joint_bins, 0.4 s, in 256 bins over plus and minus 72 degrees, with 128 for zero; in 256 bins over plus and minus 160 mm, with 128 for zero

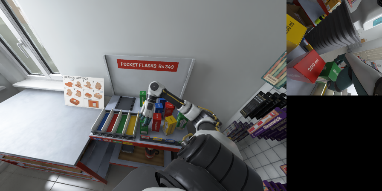R joints 8 56 114 105 -105 -108, 339 -309 140, 25 25 -94, -72 70 0, 54, tips 15 12 124, 24 81 126, 6 80 125, -10 40 66, -21 39 59. Torso joints 422. Base. Head -40 40. Camera 58 -60 674, 58 -49 -65, -64 -77 0

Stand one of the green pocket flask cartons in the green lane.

128 128 128 128 128 128 99 129 135 127 128 127 127 127 125 127 128 128 127 128 128 126 128 128 128 128 128 128
